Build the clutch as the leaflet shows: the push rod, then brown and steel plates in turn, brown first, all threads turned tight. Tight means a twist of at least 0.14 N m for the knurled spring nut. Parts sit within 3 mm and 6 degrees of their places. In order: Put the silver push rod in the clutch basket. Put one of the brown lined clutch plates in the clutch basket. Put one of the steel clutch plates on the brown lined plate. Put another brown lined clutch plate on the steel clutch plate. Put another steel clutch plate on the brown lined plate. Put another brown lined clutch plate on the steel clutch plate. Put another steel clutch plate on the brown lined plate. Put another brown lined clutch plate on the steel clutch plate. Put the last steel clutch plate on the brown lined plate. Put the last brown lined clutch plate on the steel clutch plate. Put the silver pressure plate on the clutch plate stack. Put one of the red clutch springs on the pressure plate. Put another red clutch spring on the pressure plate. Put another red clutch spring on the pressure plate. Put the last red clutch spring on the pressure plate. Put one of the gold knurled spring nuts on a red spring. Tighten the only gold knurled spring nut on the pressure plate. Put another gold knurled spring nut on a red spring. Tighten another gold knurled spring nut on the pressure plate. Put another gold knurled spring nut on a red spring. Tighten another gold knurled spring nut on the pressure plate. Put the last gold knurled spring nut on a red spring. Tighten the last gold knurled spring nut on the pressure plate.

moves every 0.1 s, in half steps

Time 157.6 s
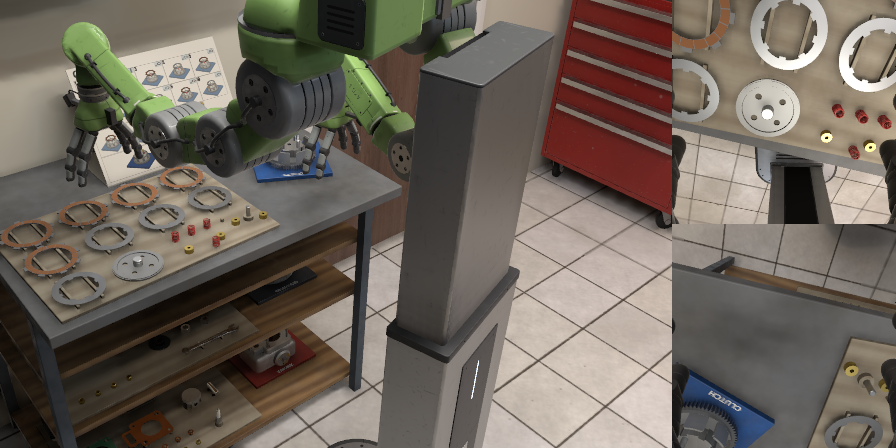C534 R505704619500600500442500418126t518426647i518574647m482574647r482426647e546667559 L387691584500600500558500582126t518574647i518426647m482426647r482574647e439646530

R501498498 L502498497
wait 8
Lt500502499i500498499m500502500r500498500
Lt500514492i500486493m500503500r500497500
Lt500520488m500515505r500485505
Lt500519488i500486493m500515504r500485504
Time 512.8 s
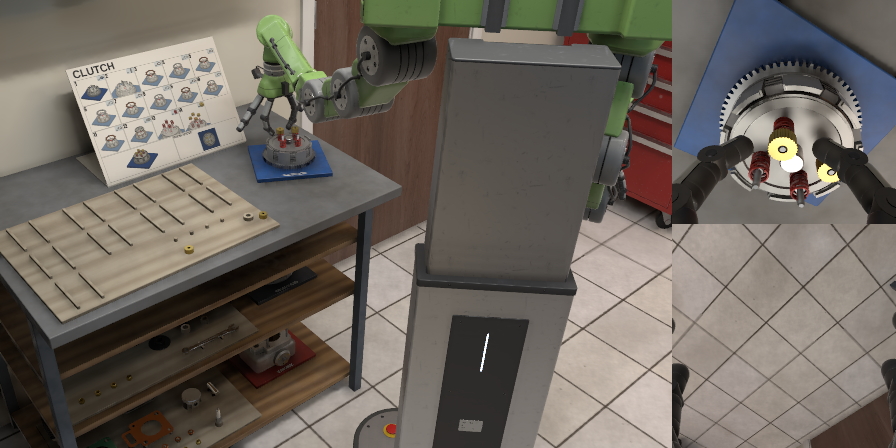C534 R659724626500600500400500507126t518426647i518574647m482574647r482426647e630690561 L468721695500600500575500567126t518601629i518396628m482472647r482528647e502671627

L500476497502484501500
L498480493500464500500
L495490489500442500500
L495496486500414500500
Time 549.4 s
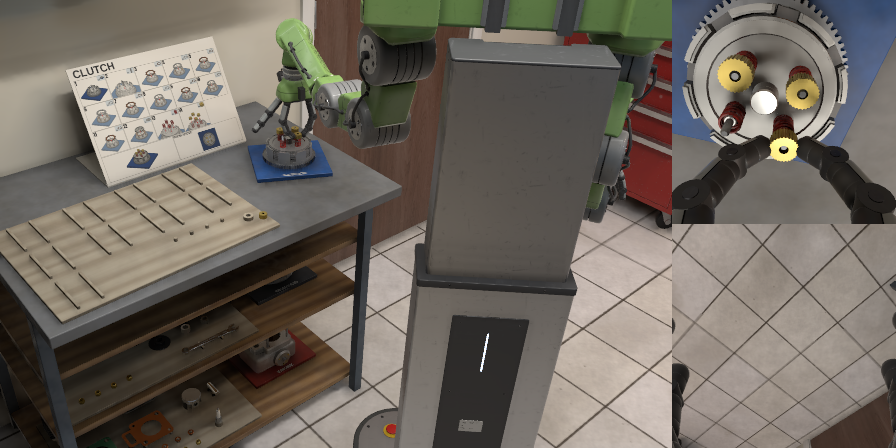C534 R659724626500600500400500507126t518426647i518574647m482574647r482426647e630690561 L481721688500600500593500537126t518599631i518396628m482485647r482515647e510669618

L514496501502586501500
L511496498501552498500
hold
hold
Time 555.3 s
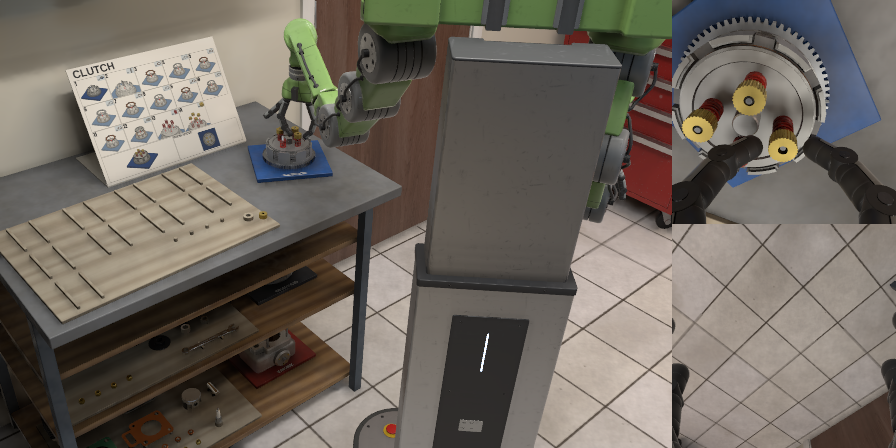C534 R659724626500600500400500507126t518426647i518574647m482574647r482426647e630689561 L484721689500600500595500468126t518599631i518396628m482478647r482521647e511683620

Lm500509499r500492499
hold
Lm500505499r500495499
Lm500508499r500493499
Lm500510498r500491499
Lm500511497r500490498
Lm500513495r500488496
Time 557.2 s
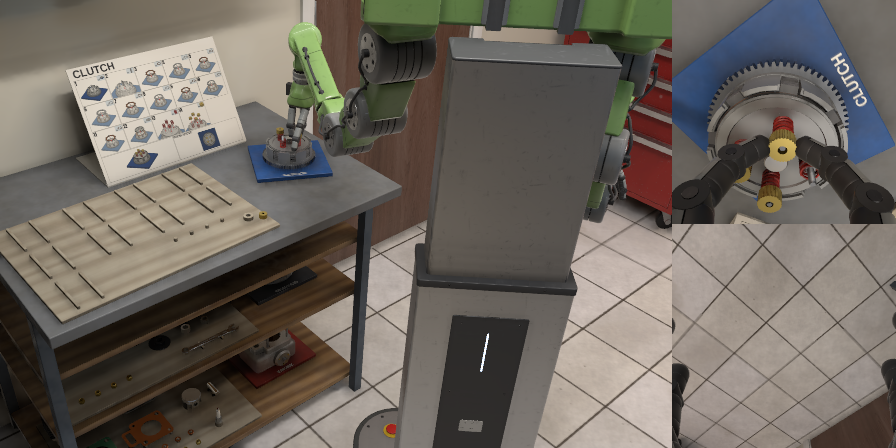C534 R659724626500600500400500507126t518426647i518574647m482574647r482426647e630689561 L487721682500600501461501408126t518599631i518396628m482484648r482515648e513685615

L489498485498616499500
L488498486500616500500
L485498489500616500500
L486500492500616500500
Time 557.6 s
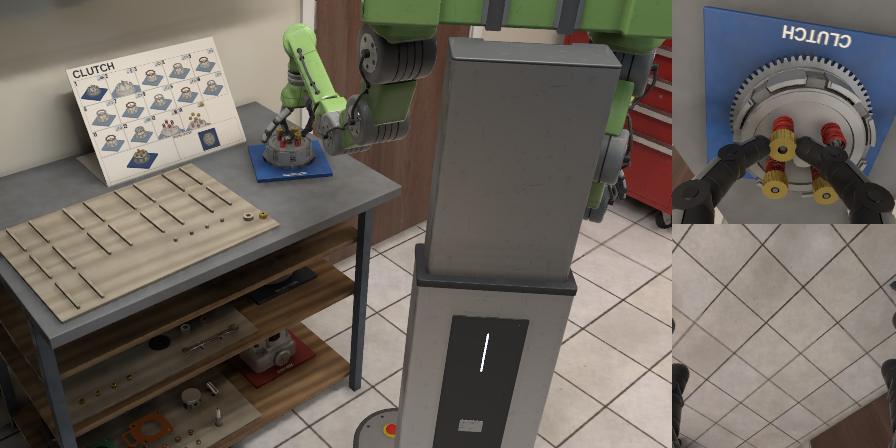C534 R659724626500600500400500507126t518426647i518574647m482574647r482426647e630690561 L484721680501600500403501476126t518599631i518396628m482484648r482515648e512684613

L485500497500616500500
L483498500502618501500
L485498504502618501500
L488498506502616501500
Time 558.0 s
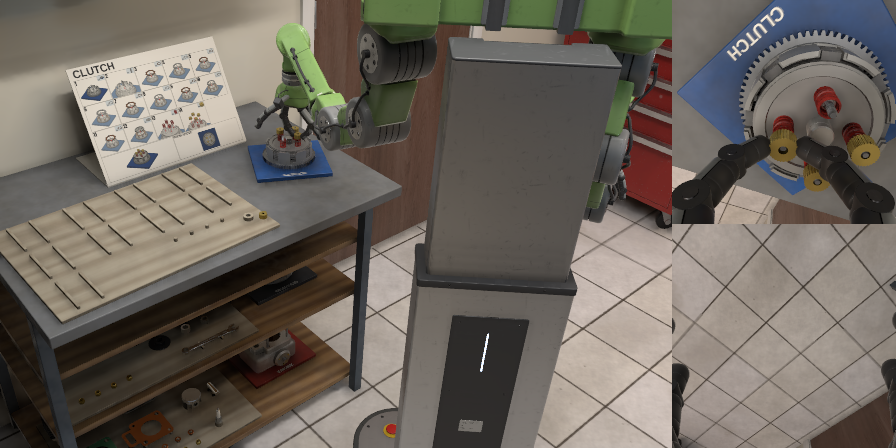C534 R659724626500600500400500507126t518426647i518574647m482574647r482426647e630690561 L480721681501600500417501556126t518599631i518396628m482485648r482515648e510681613

L489498509502616501500
L492498511502616501500
L495498514502616501500
L498498516502616501500
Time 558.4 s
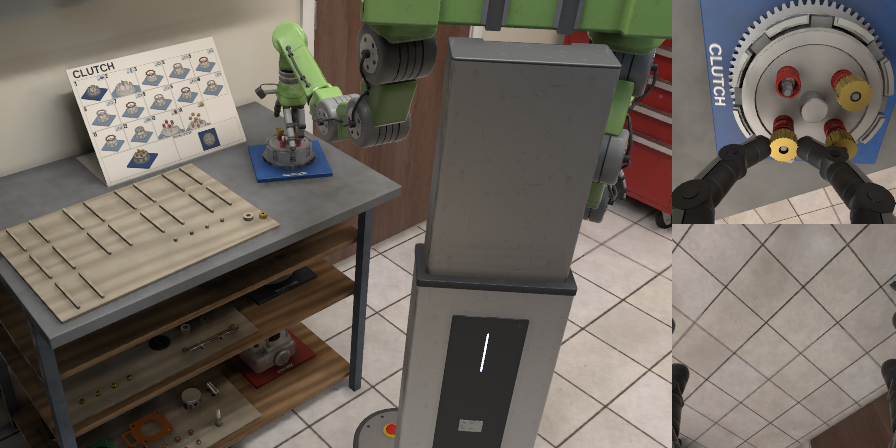C534 R659724626500600500400500507126t518426647i518574647m482574647r482426647e630690561 L478721683501600500474500597126t518599631i518396628m482485647r482516648e509677615

L501498516502618501500
L505498514502618501500
L509498514500616500500
L512498511500616500500
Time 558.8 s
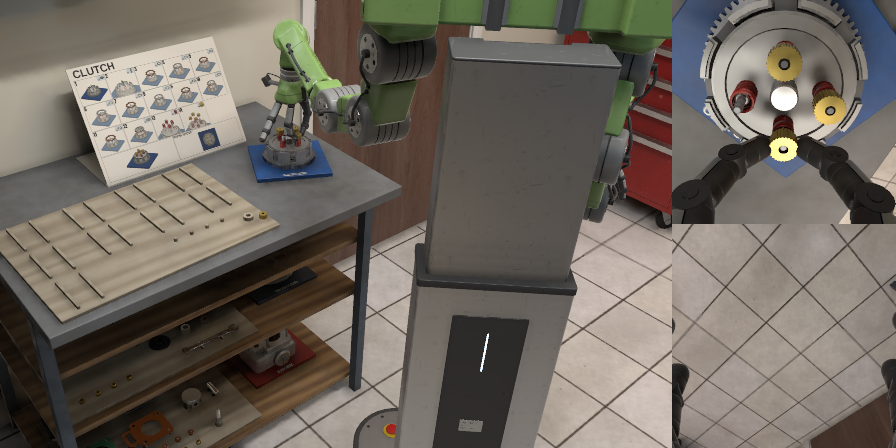C534 R659724626500600500400500507126t518426647i518574647m482574647r482426647e630690561 L479721687501600499563500578126t518599631i518396628m482485648r482515648e509672617

L516498509502616501500
L515498506502614501500
L515498503502602501500
L514498501500584500500
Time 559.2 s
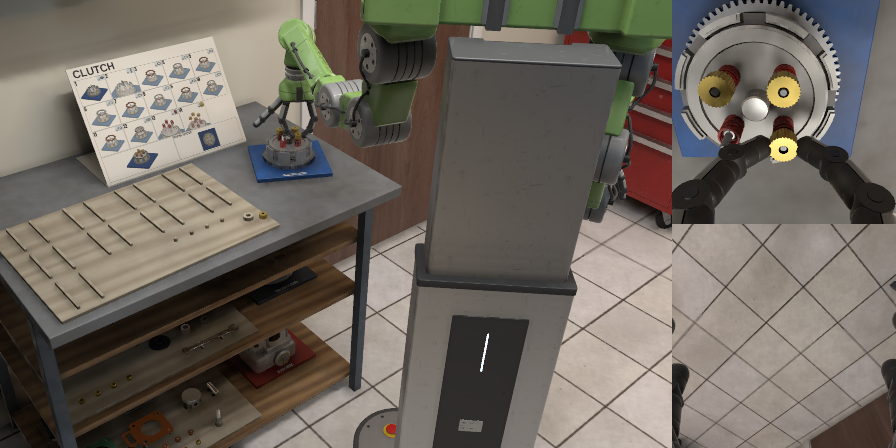C534 R659724626500600500400500507126t518426647i518574647m482574647r482426647e630689561 L482721689500600500599500513126t518599631i518396628m482485647r482515648e511669618

L508498499500550500500
L504498498501520498500
hold
L501498498500500500500
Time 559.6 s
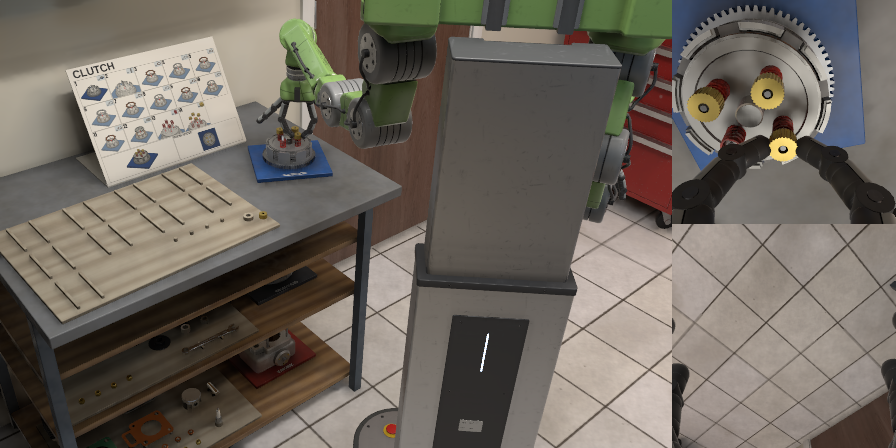C534 R659724626500600500400500507126t518426647i518574647m482574647r482426647e630690561 L483721689500600500600500497126t518599631i518396628m482485648r482515648e511669617

hold
hold
Lm500492500r500508500
Lm500494499r500506499
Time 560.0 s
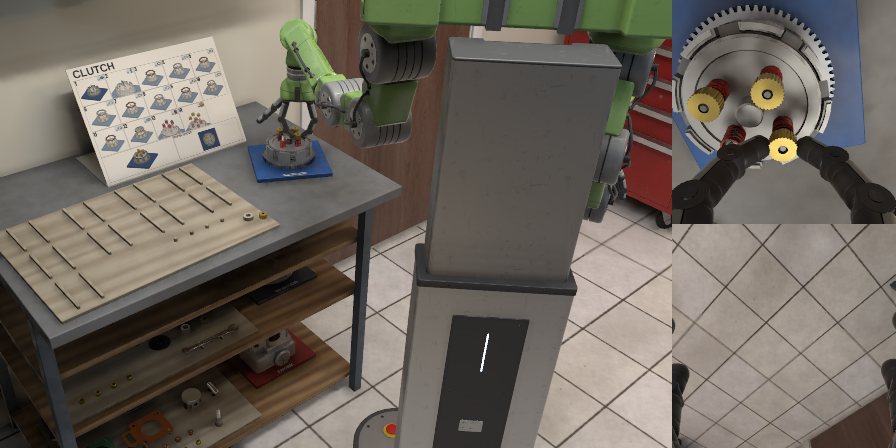C534 R659724626500600500400500507126t518426647i518574647m482574647r482426647e630690561 L483721689500600500600500497126t518599631i518396628m482483647r482517648e511668618

Lm500494499
Lm500493499r500507499
Lm500492500r500508500
Lm500494500
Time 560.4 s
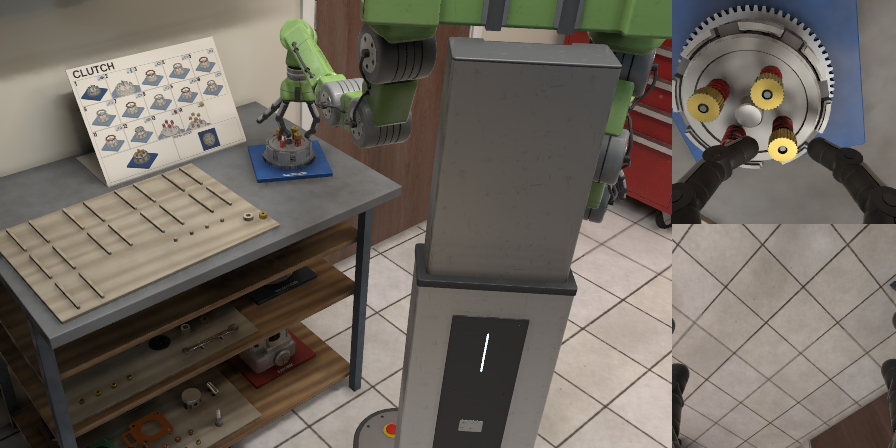C534 R659724626500600500400500507126t518426647i518574647m482574647r482426647e630689561 L483721689500600500600500497126t518599631i518396628m482474647r482525647e511668618

Lr500504500
hold
hold
L500488497500486500500
L497478498500472500500
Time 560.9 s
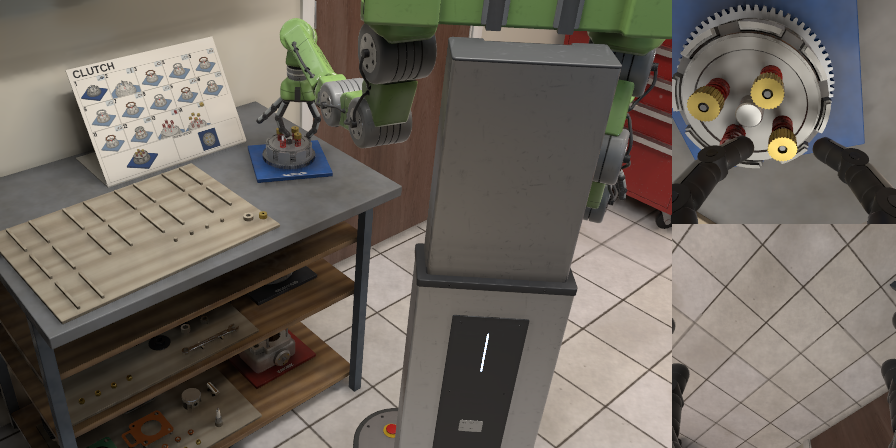C534 R659724626500600500400500507126t518426647i518574647m482574647r482426647e630690561 L483721689500600500600500498126t518599631i518396628m482472647r482528647e511668618

L494482498500460500500
L494492495500452500500
L490498493500426500500
L487498491500400500500
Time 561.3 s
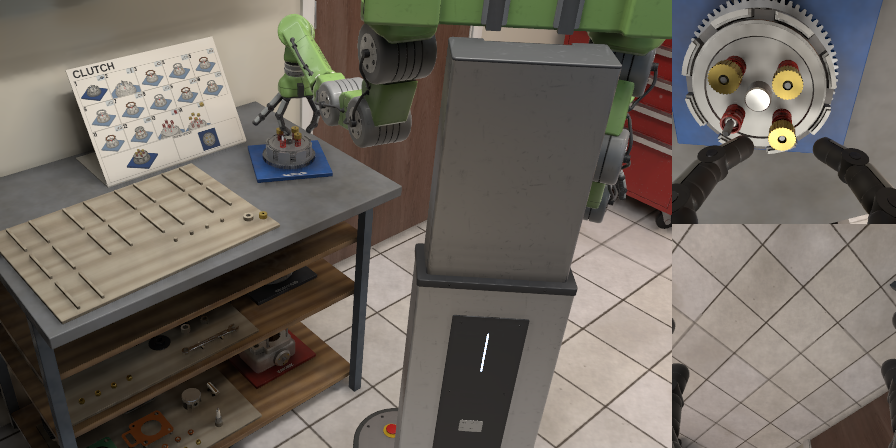C534 R659724626500600500400500507126t518426647i518574647m482574647r482426647e630690561 L481718688500600500593500537126t518599631i518396628m482472647r482528647e510669618

L485500487500386500500
L489498485500384500500
L493498483500384500500
L496498482500384500500
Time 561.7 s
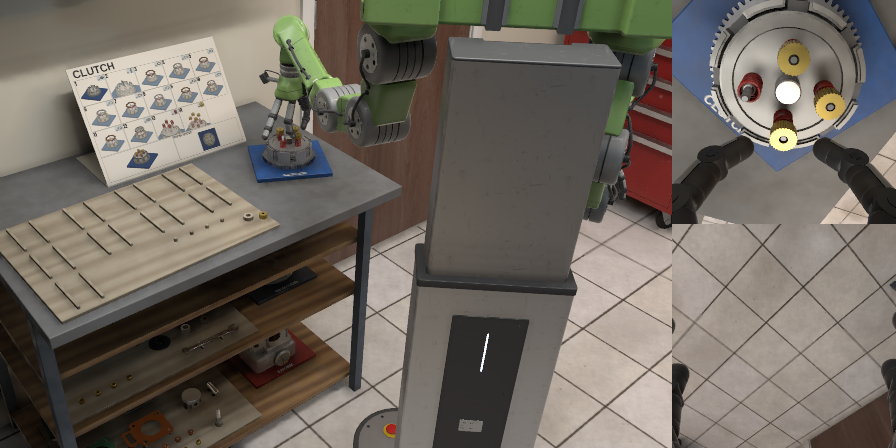C534 R659724626500600500400500507126t518426647i518574647m482574647r482426647e630689561 L479718686500600500536499593126t518599631i518396628m482472647r482528647e509672617

L500500480500384500500
L502498480498384499500
L507498480498384499500
L509498484497384500500
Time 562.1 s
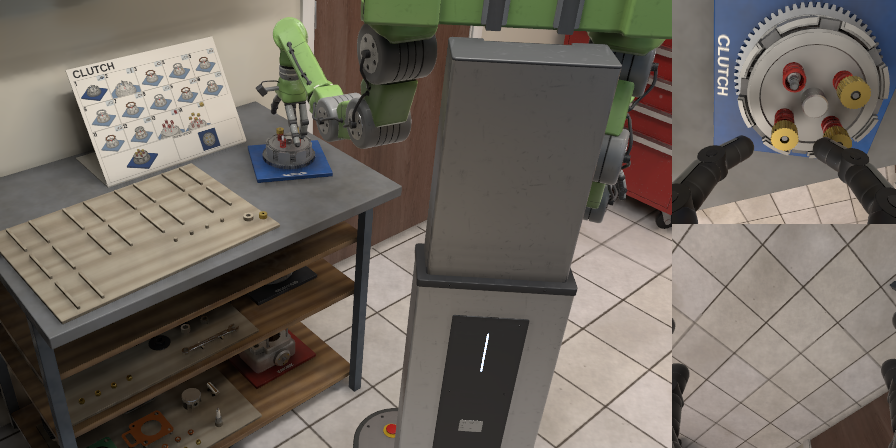C534 R659724626500600500400500507126t518426647i518574647m482574647r482426647e630689561 L479718682501600501456500590126t518599631i518396628m482472647r482528647e509676614

L512500487499384502500
L514500488500384500500
L517498490500384500500e506506495
L519498494498384499500
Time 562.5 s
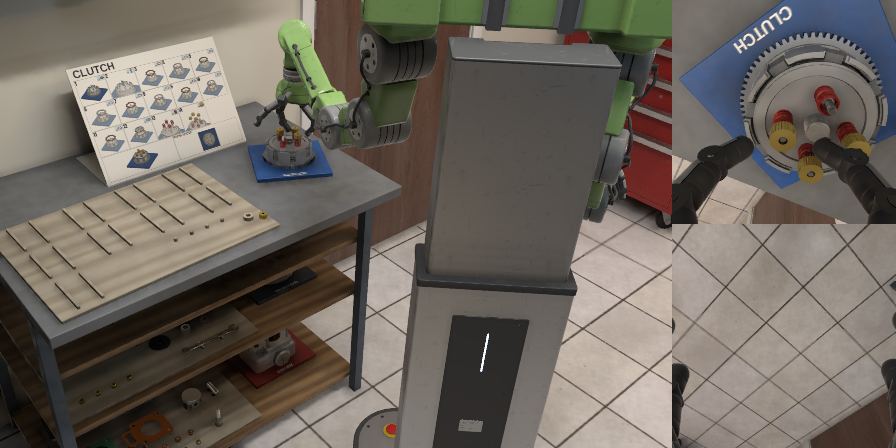C534 R659725626500600500400500507126t518426647i518574647m482574647r482426647e630689561 L481718680500600500404500528126t518599631i518396628m482472647r482528647e511680613

L520498497498384499500
L519500501500384500500
L516498505500384500500
L516498509500384500500
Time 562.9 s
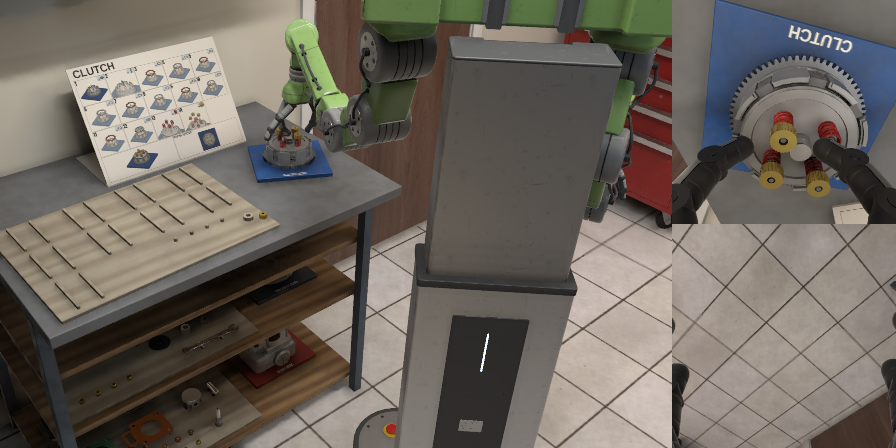C534 R659724626500600500400500507126t518426647i518574647m482574647r482426647e630689561 L485718680500600500410500457126t518599631i518396628m482472647r482528647e512682613

L512498511501384498500
L511498513501384498500
L507498515500384500500
L504498515500384500500
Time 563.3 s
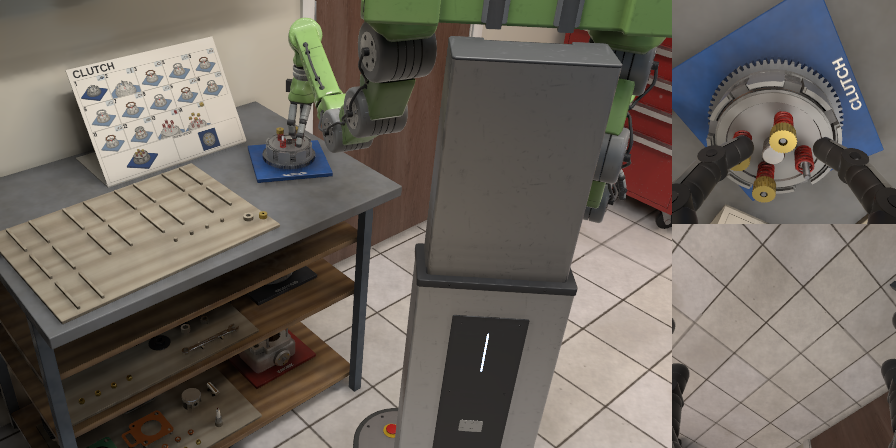C534 R659724626500600500400500507126t518426647i518574647m482574647r482426647e630689561 L487718683500600500481500402126t518599631i518396628m482472647r482528647e513683616

L498498516500384500500
L497498515500384500500
L493496512500384500500
L490496510502386501500
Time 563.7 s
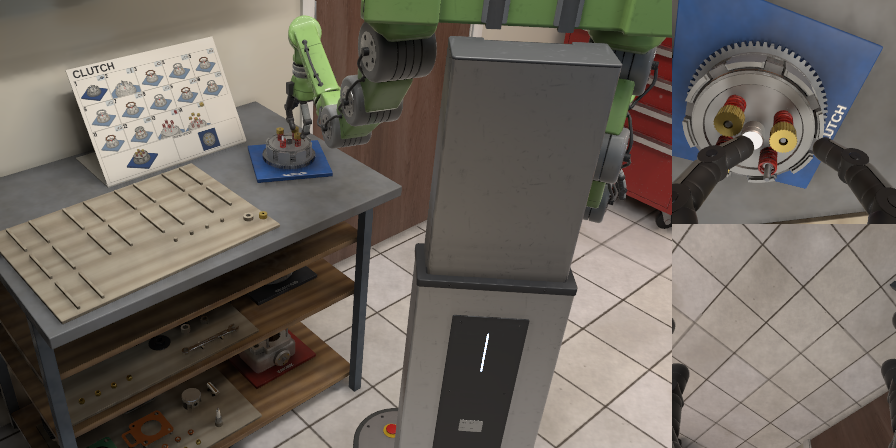C534 R659724626500600500400500507126t518426647i518574647m482574647r482426647e630689561 L487718687500600499551499414126t518599631i518396628m482472647r482528647e512682619

L488500506502396501500
L490504503500414500500
L494510501500450500500
L497512500502482501500
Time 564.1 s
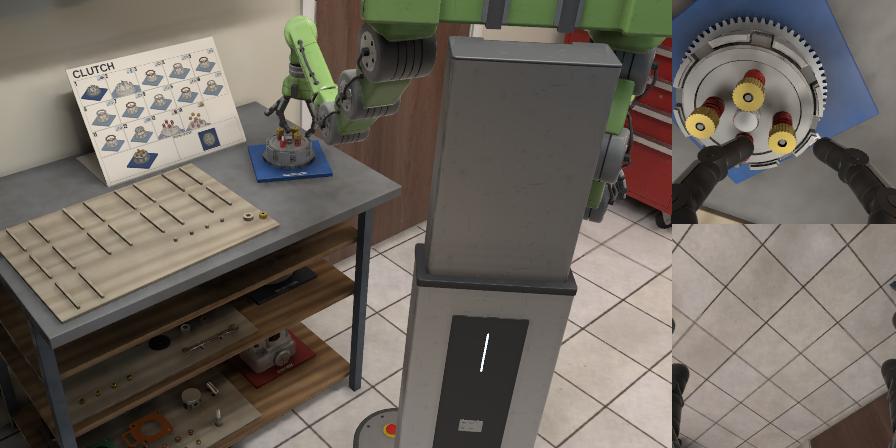C534 R659724626500600500400500507126t518426647i518574647m482574647r482426647e630689561 L484719689500600499594499467126t518599631i518396628m482472647r482528647e510682621

L500510497
hold
L502498497
hold
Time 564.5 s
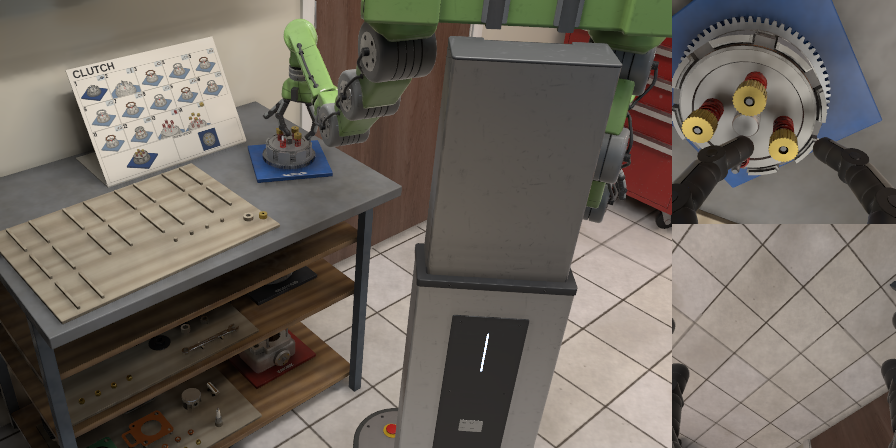C534 R659724626500600500400500507126t518426647i518574647m482574647r482426647e630689561 L484721688500600500595500468126t518599631i518396628m482472647r482528647e511682620

hold
hold
Lm500507501r500493501
hold
Lm500507501r500493501
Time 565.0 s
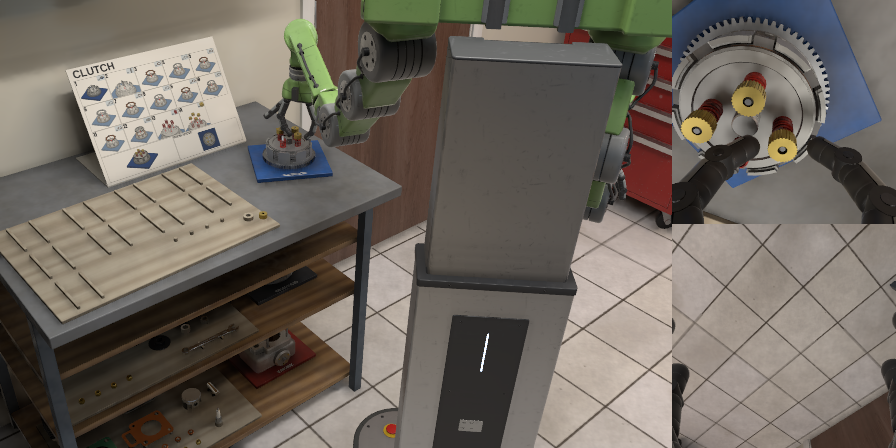C534 R659724626500600500400500507126t518426647i518574647m482574647r482426647e630689561 L484721689500600500595500467126t518599631i518396628m482477648r482523648e511682620

Lm500509499r500491499
Lm500509499r500491499
hold
Lm500506499
Lm500509498r500494499
Lm500511498r500492498
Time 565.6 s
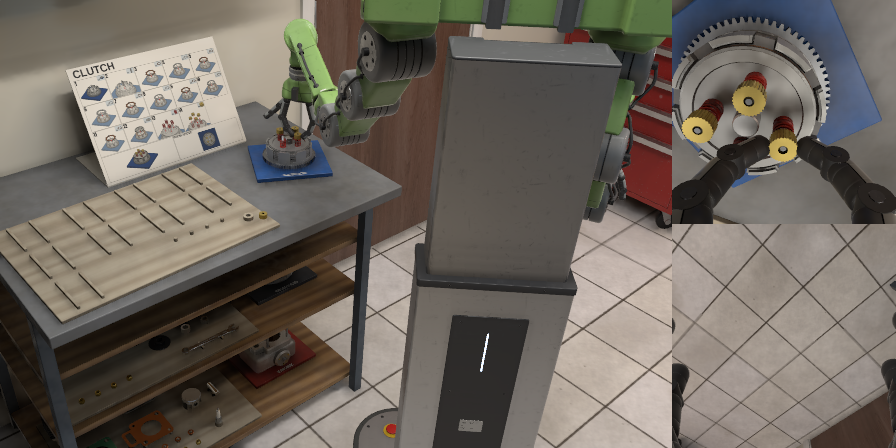C534 R659724626500600500400500507126t518426647i518574647m482574647r482426647e630689561 L484721689500600500595500467126t518599631i518396628m482484648r482516648e511682620

Lm500512497r500489497
Lm500513495r500487495
Lm500513495
L502498497501504498500r500487495
L505498496501530498500
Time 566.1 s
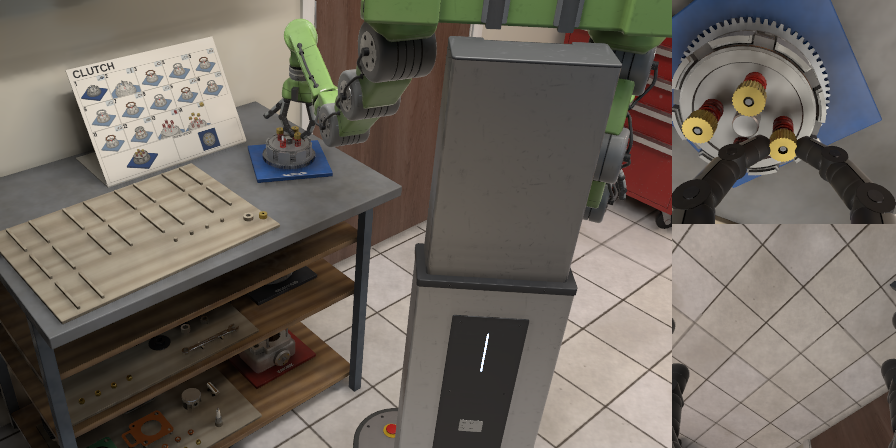C534 R659724626500600500400500507126t518426647i518574647m482574647r482426647e630689561 L484721689500600500594500467126t518599631i518396628m482485648r482515647e511682620

L509498491500564500500
L511498488500592500500
L512500487500608500500
L510498483500614500500
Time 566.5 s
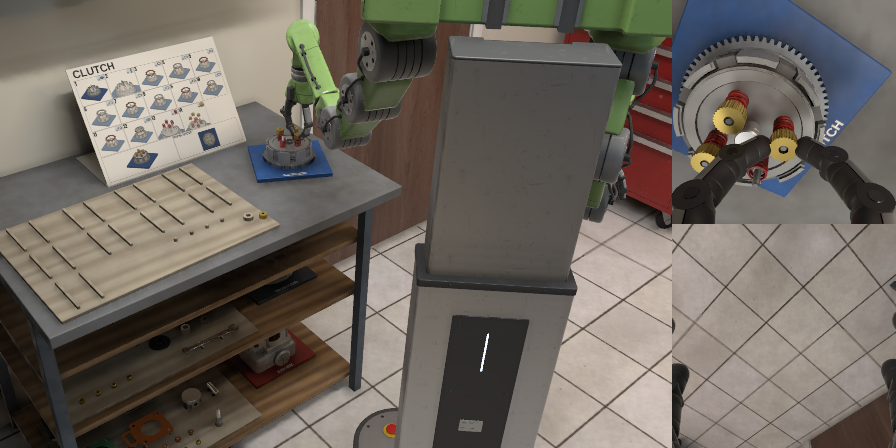C534 R659725626500600500400500507126t518426647i518574647m482574647r482426647e630689561 L486721687500600500560500420126t518599631i518396628m482485648r482515647e512684619

L507498480500616500500
L504500481500618500500
L500500480500618500500
L497498480500616500500
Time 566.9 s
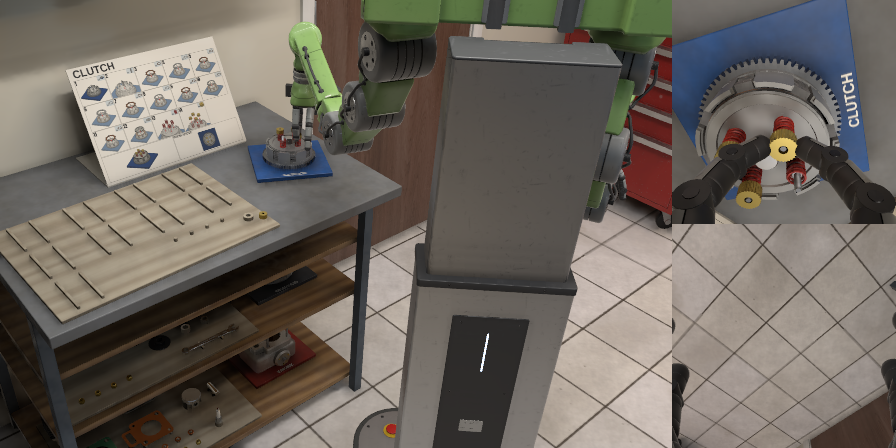C534 R659724626500600500400500507126t518426647i518574647m482574647r482426647e630689561 L487721683500600501481501402126t518599631i518396628m482485648r482515647e513685615

L493498483500616500500
L489500485500616500500
L488498486500618500500
L485498489499618502500
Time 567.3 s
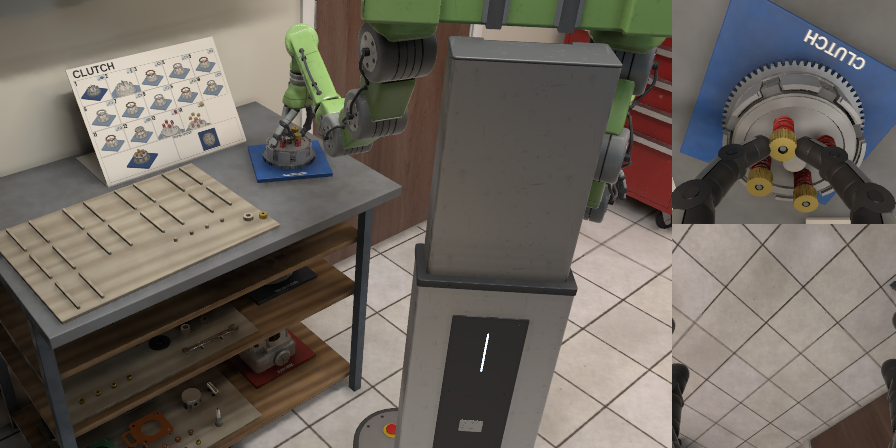C534 R659724626500600500400500507126t518426647i518574647m482574647r482426647e630689561 L485721680501600500415501447126t518599631i518396628m482485648r482515647e512685613

L483500493500616500500
L482500497502616501500
L483498500502616501500
L485498504502616501500
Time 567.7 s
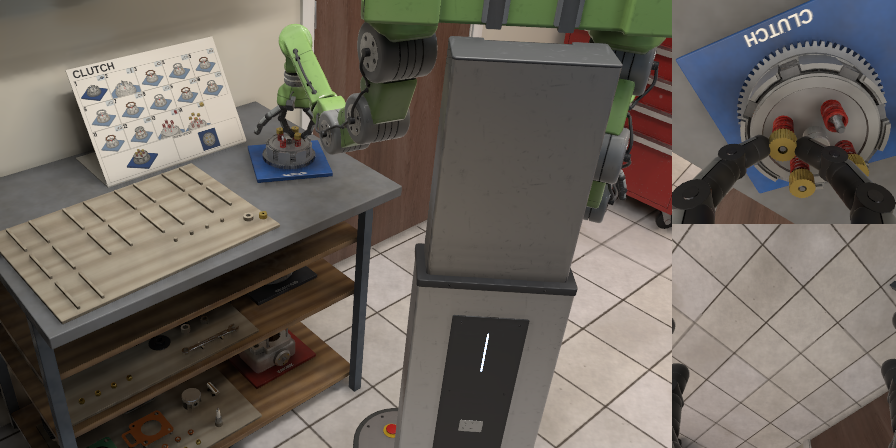C534 R659724626500600500400500507126t518426647i518574647m482574647r482426647e630689561 L481721680501600500404500527126t518599631i518396628m482485648r482515647e511682613

L485498507500616500500
L489498509502618501500
L492498511502616501500
L495498514502616501500
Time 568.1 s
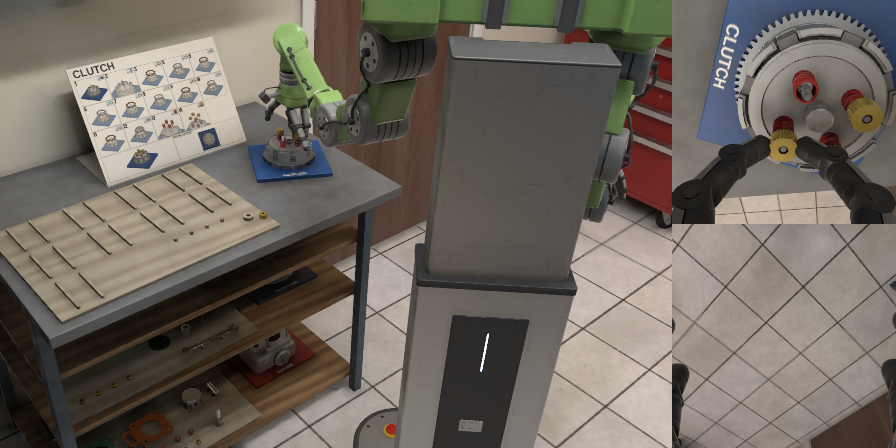C534 R659724626500600500400500507126t518426647i518574647m482574647r482426647e630689561 L479721682501600500455500590126t518599631i518396628m482485648r482515647e509678614

L497498515502616501500
L501498516502616501500
L504498515502616501500
L508498513502616501500
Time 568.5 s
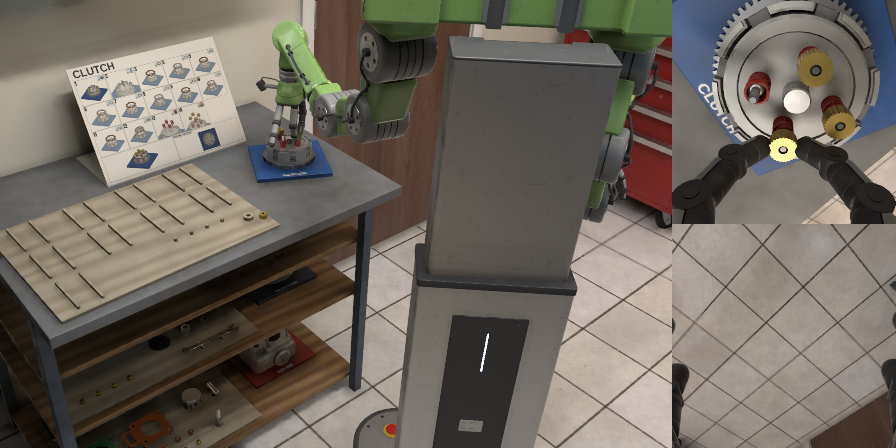C534 R659724626500600500400500507126t518426647i518574647m482574647r482426647e630689561 L479721686500600500536500593126t518599631i518396628m482485648r482515647e509674617

L512498511502618501500
L514498508502616501500
L515498506500614500500
L515498503500602500500
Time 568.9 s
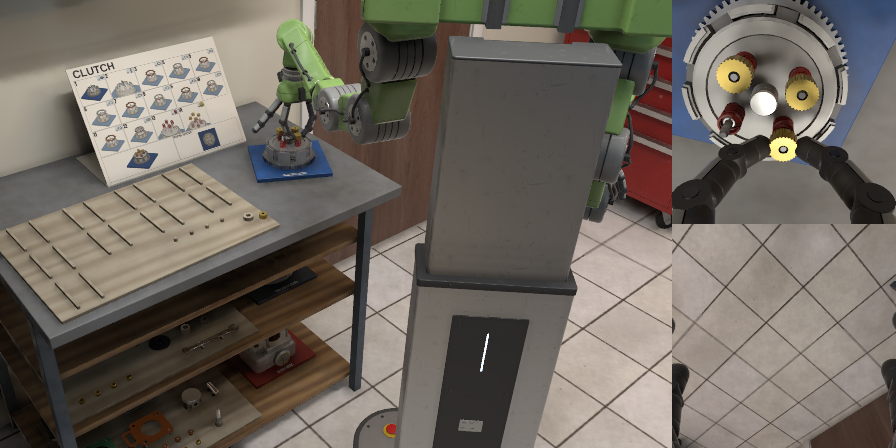C534 R659724626500600500400500507126t518426647i518574647m482574647r482426647e630689561 L481721688500600500593500537126t518599631i518396628m482485648r482515647e510671618

L514498501500584500500
Re502502501 L508498499501550498500e504482498
L504498498501520498500
hold
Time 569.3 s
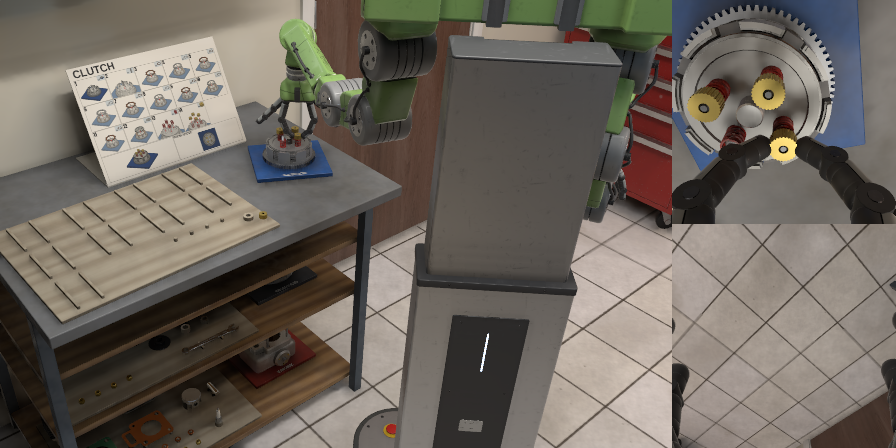C534 R659724626500600500400500507126t518426647i518574647m482574647r482426647e630689561 L483721689500600500600500498126t518599631i518396628m482485648r482515647e511668617

hold
Lm500492500r500508500
Lm500494499r500506499
hold
